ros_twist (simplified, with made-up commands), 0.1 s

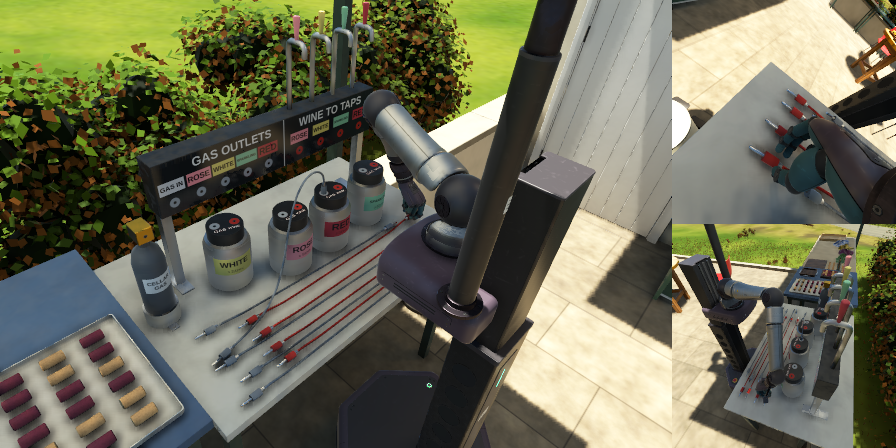R 411 -366 36, 20 -5 -98, -98 -3 -20, 19, tips 15 29 124, 24 64 125, 7 64 125, -10 40 66, -21 39 59. Base. Camera -287 766 993, 53 -57 -62, -70 -71 5

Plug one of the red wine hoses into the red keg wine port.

twist: {linear: {x: -0.002, y: -0.004, z: -0.036}, angular: {x: 0.00, y: 0.00, z: 0.00}}
gripper: {position: 0.020}
thumb: {thumb_x: 0.000, thumb_y: 0.000, thumb_z: 0.000}
index: {index_x: 0.000, index_y: 0.000, index_z: 0.000}
middle: {middle_x: 0.000, middle_y: 0.000, middle_z: 0.000}
ring: {ring_x: 0.000, ring_y: 0.000, ring_z: 0.000}
little: {little_x: 0.000, little_y: 0.000, little_z: 0.000}
cmd_vel: {linear: {x: 0.000, y: 0.000}, angular: {z: 0.00}}
